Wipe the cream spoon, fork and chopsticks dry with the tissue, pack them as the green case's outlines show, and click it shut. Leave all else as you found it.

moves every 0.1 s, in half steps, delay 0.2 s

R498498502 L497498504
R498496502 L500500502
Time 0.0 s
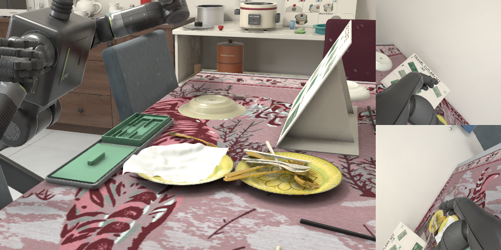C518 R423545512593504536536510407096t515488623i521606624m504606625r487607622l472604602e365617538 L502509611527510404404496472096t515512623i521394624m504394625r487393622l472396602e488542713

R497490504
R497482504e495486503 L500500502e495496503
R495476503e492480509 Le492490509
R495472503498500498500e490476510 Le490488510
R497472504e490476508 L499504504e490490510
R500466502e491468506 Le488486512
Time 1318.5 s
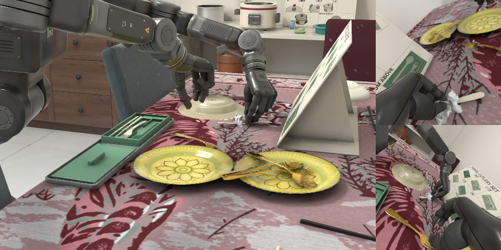C518 R505579536513598516562479576024t515527625i524566626m506566625r490541566l478539560e437513452 L544607585480598491462500592000t519458625i526447626m505456624r490457556l478458551e482543650

Lt498483493i495513495
Lt498482492i495514495m499505497
Lt498481492
L500498502
L502498502t498484494i496512496m501502499
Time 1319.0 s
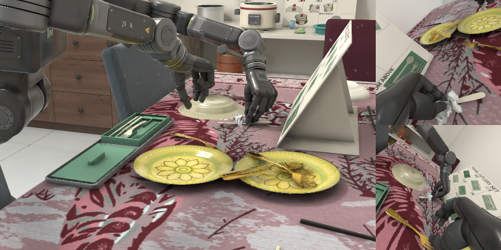C518 R505579536513598516562479576024t515528625i524566626m506566625r490541566l478539560e437513452 L545607585480598491462500592000t518458625i525448626m504458623r490457556l478458551e482543649

L496498501t498490497i497509497m502499501
L488498500
L482500501
L480500500
L482500499
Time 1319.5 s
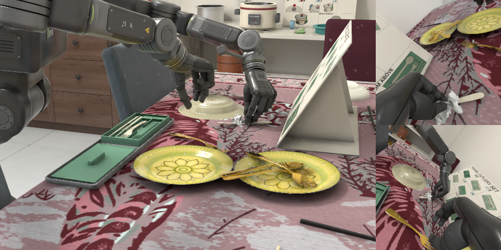C518 R505579536513598516562479576024t515527625i524566626m506566625r490541566l478539560e437513452 L543607585480598491462500592000t519459625i526448626m506457624r490457556l478458551e481543651

L488500500t497488496i496510497m500502499
L498500502t497486495i496510496m499502498
L509498504t497484494i495511496m499503498
L516498503t498483493i495513495m499504497
L518498503
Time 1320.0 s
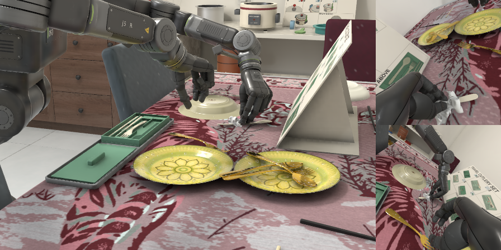C518 R505579536513598516562479576024t515528625i524566626m506566625r490541566l478539560e437513452 L542607585480598492462500592000t519458625i526447627m505456624r490457556l478458551e481543653

L514498502t498488495i497511496m500502499
Lt497491497i496509497m501501500
L496498501
L486498501t497490497
L480500500t497489496
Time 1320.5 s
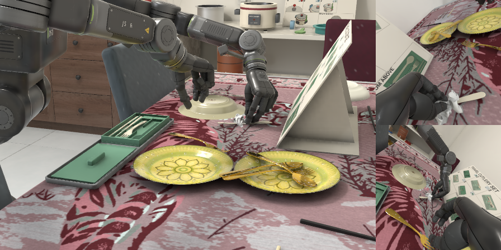C518 R505579536513598516562479576024t515527625i524566626m506566625r490541566l478539560e437513452 L545607585480598491462500592000t519459625i526448626m506457624r490457556l478458551e482544649

L480500500
L482494499t497488496i497510497m499502499
L486488500t497486495i496510496
L490476500t497487495
L495464503t497490497i496509497m500501500
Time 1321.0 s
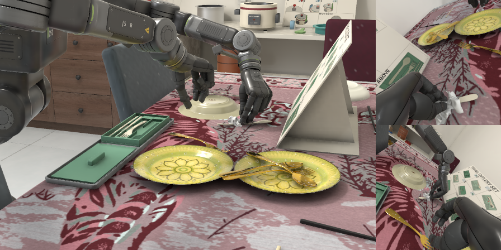C518 R505579536513598516562479576024t515527625i524566626m506566625r490541566l478539560e437513452 L540606584480598491462500592000t519459625i526448626m506457624r490457556l478458551e481543655

L498458502e505472507
L498454502
L498452510500498500500
L499452518500492502500
L501450531497482504500
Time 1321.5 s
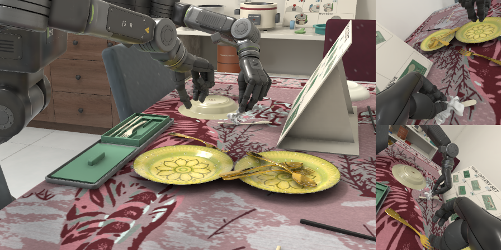C518 R505579536513598516562479576024t515527625i524566626m506566625r490541566l478539560e437513452 L540596585480598491461500592000t519459625i525448626m506457624r490457556l478458551e481537658

L500450543495472505500r500500501
L498450555495464507500
L498450557495462507500e476464565
L500450559495462507500m500501499e475460561
L500452557495464507500t497489496r500500499
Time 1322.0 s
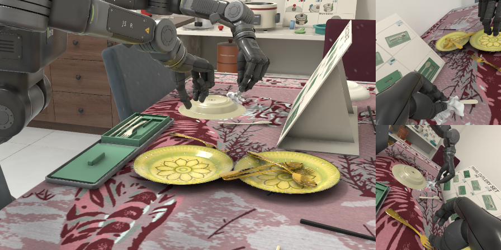C518 R505579536513598516562479576024t515527625i524566626m506566625r490541566l478539560e437513452 L540583596479596483439501579000t519459625i525448626m506457624r490457557l478458551e477529673

L502452559495464507500t497490496
L503454562493462507500
L505456564491464506500
L504458566491464506500
L506458566491464506500
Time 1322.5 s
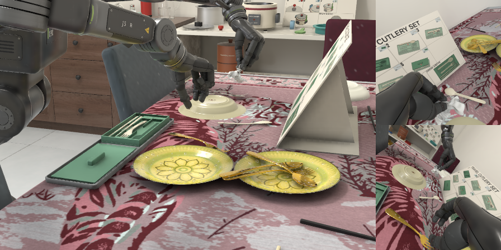C518 R505579536513598516562479576024t515527625i524566626m506566625r490541566l478539560e437514452 L541571611481594470416501554000t519459625i525448626m506457624r490457556l478458551e469522687

L506460566489464506500e465480538
L504470547491476504500r499500500e473480526
L500484520496490501500e488488510
L500496502500498500500e498500502
hold
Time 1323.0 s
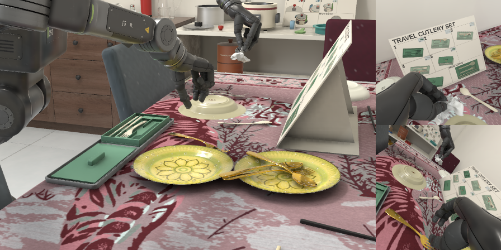C518 R505578537513598516562479576024t515528625i524566626m506566625r490541566l478539560e437513452 L543563623486590459405500533000t519459625i525448626m506457624r490457556l478458551e461517695

hold
hold
hold
hold
hold
hold
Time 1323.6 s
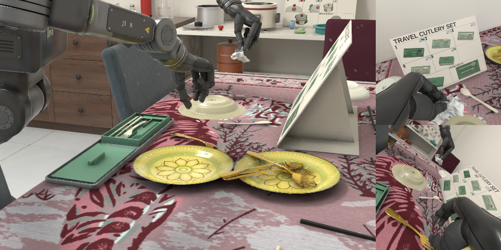C518 R505579537513598516562479576024t515527625i524566626m506566625r490541566l478539560e437513452 L543563623486590459405500532000t519459625i525448626m506457624r489457556l478458551e462517695

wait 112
Rt500498500i500503501m500498499
Rt499488501i498514502m499488490
Rt500476501i496526501m499478473
Rt500471500i493530499m500480459
Rt501472497i495523497m501492463
Ri495512497m501499479
Rt500490498i497507498m501499492
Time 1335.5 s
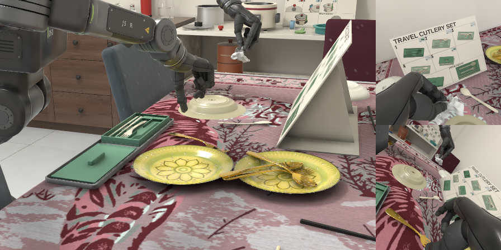C518 R505579537513598516562479576052t515502626i519596627m505543591r490541566l478539560e437513452 L543563623486590459405500532000t519459625i525448626m506457624r489457556l478458551e462517695

Rm500499496
hold
Rm500501498
hold
R510500514498494502500t500509501i500489502
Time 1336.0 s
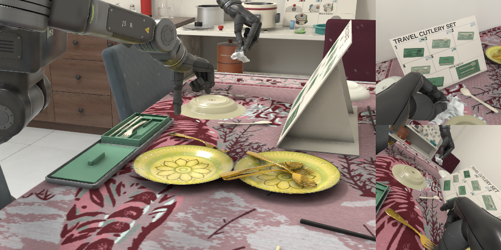C518 R505579537513598516562479576071t515488623i515606624m506543575r490541566l478539560e437513452 L543563623486590459405500532000t519459625i525448626m506457624r489457556l478458551e462517695

R531506540493480503500t500515501i500483500
R550512564489470504500t500515499i500483496
R556514575487466506500t500512493i500487489 L500500502
R555512577487466506500t500511486i501488484
R554510573487466504500t501510485i501490488
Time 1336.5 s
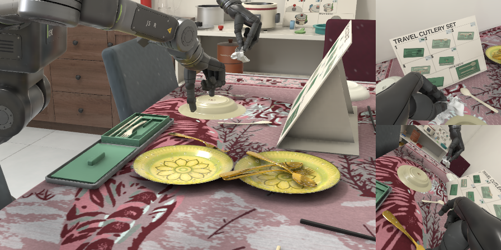C518 R514581548507599511547487587044t515505622i515585620m506544575r490541566l478539560e454513463 L543564623486590459405500532000t519459625i525448626m506457624r489457556l478458551e462517694

R552510570487464504500t501510488i501490493e578522589
R548512563489466504500t501512494i501491498e567520591
R542516560491470503500t501510498i501492500
R537520553494474499500t501511500
R534528547497480495500t500506500i500498500
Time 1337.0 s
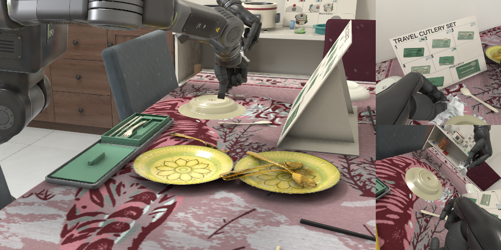C518 R527585565500600502519498598019t517522606i517569608m506544575r490541566l478539560e473519486 L543563624486590459405500532000t519459625i525448626m506457624r489457556l478458551e461517695

R533532541499484492500t499497500i500498499m500500499r500500499l500500499
R530534536499486492500t499495500i500498500r500499500
R525534531499486492500t501500500i500498500
R525534533499486492500l501500500
R525536531499486492500t501505500i500499500m500500501
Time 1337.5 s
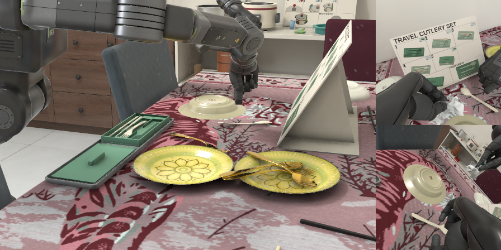C518 R536594576505600500503500600016t517524607i517566608m506544574r490540566l478539559e479528502 L543564624486590459405500532000t519459625i525448626m506457624r489457556l478458551e461517695

R527532531499486492500t500501499i501498499
R525534531499486492500t500503498i501495498m500500498r500501498l500500498
R520526526501488492500t500500499i500499500m499500500r500501500l500500501
R508514512t500501500i500499500m500500499r500500499l499500500
Rt500500501i499502501m500500501r500500501l500500501
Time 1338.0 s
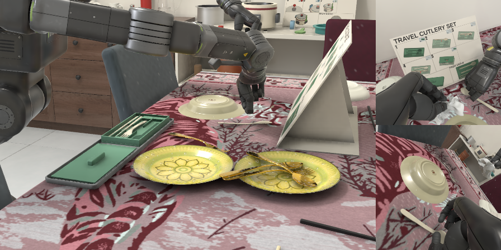C518 R543603585511599501490500600009t518529605i518562607m506544573r490540565l479539558e481537518 L543564624486590459405500532000t519459625i525448626m506457624r489457556l478458551e461517695

hold
Rm500500501
hold
hold
hold
hold
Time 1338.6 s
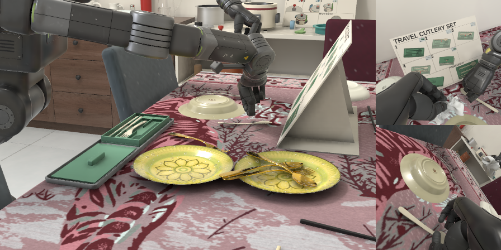C518 R544604585512599501490500599009t517529606i518564608m506544574r490540566l479539559e481538519 L543564624486590459405500532000t519459625i525448626m506457624r489457556l478458551e461517695

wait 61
R498508498
R498518498
R498524500
R498522498
R498518500
R498514498
